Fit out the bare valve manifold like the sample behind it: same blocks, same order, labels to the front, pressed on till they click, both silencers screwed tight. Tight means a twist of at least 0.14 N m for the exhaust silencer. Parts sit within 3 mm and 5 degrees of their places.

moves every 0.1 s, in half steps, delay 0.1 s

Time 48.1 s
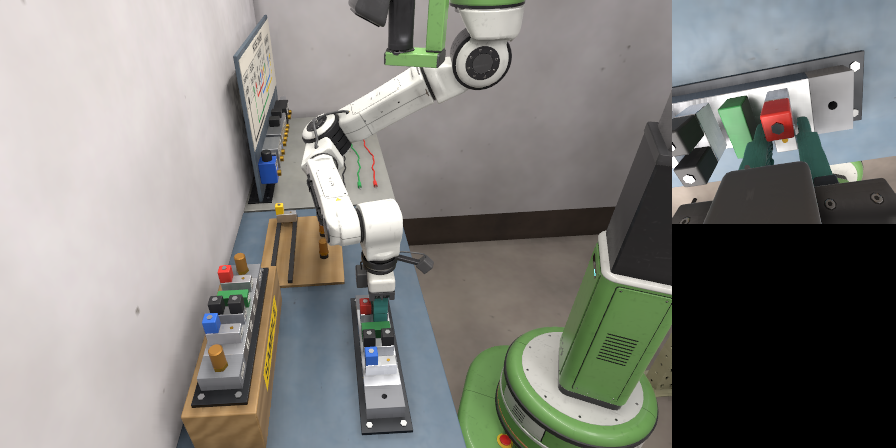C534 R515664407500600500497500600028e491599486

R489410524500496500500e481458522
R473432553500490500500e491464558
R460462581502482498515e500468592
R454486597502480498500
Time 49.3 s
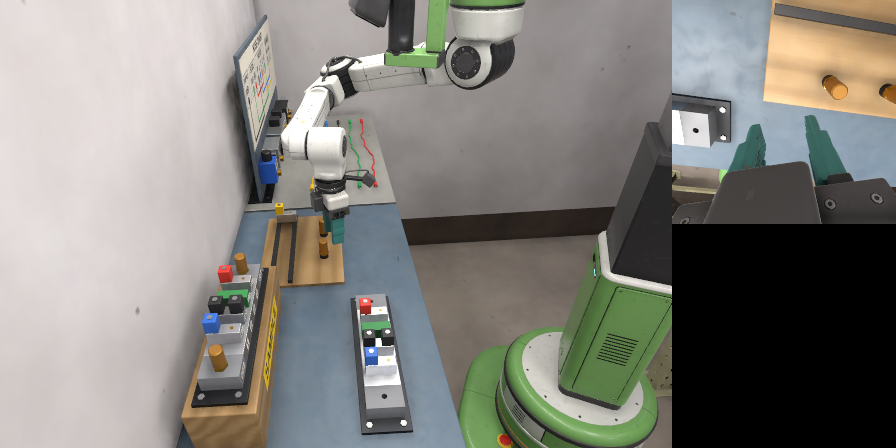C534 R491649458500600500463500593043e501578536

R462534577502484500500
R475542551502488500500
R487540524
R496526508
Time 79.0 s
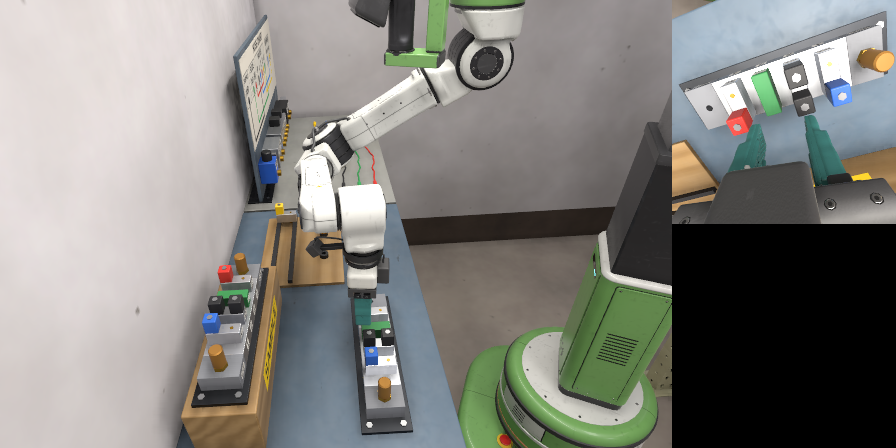C534 R506650396500600500495500400043e491600477

R475500611500442498500
R475500611502444498500
R475500613502444500500
R475500611500444500500
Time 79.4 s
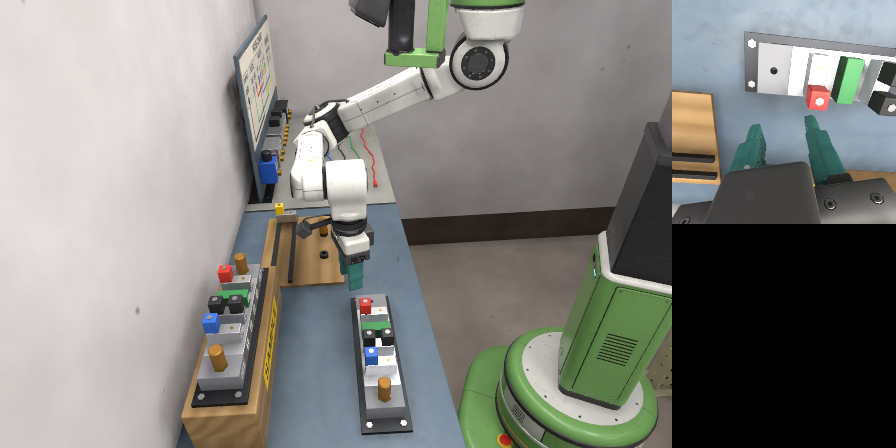C534 R500650419500600500536500407043e491595501

R475500611500444500500
R475500609502442500500e537464609
R475498609502442500500
R475498609500444500500
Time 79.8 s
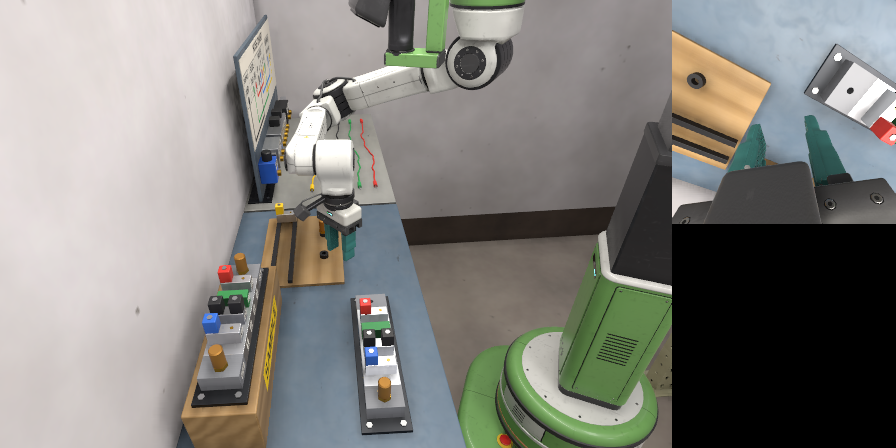C534 R495650443499600500570500429043e497588525

R475500611500444500500
R475500611502442498500
R473498609502442498500
R473500609500444500500
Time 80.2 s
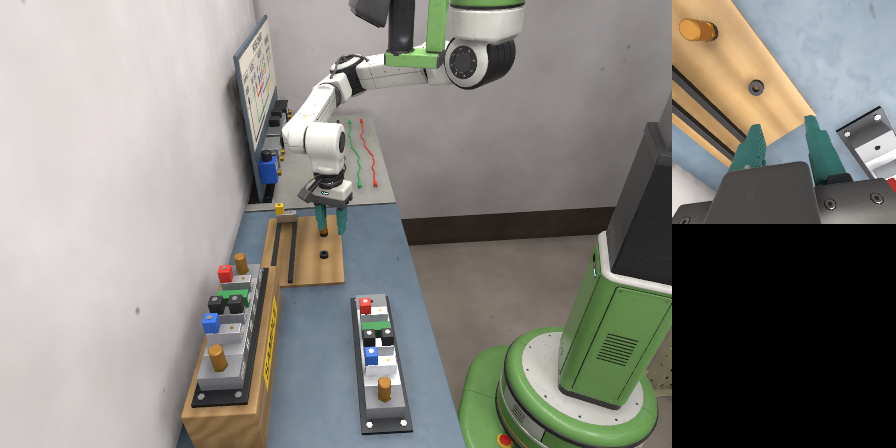C534 R490650466500600500593500463043e509577545

R475504609500444500500
R478516601500446500500
R480530588500450500500e553492537
R487538558500466500500
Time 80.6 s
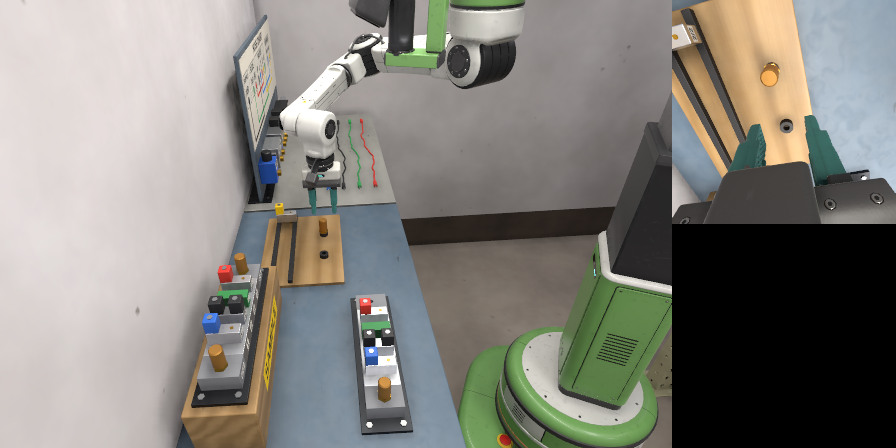C534 R485651489500600500600500503043e522569558

R495540528500484500500
R498526510
R500510504
hold
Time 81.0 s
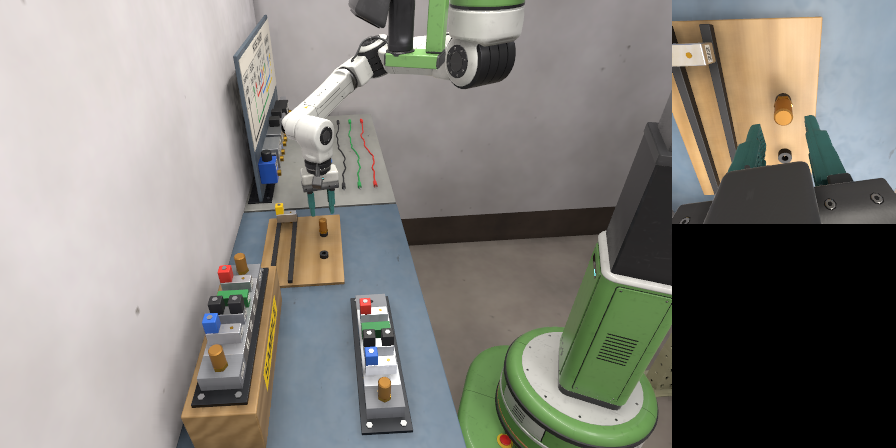C534 R483659497500600500598500519043e527571561

hold
R500524500
R500548500
R500556500
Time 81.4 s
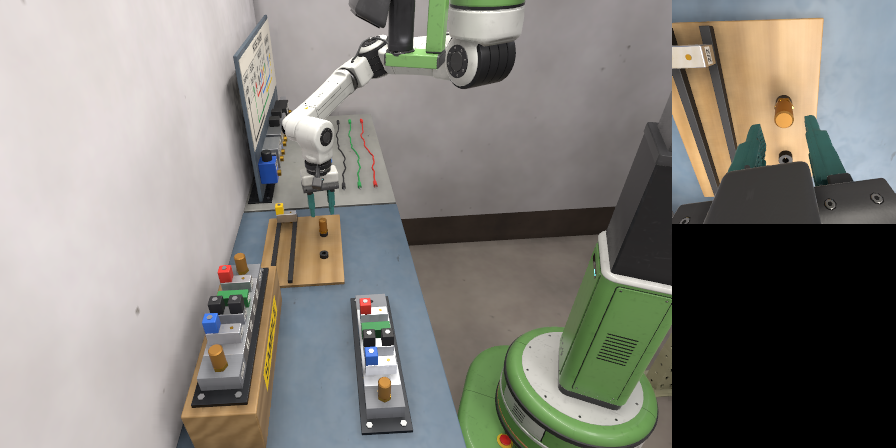C534 R483661497500600500598500518043e527572561

R500546500
R502528500
hold
hold
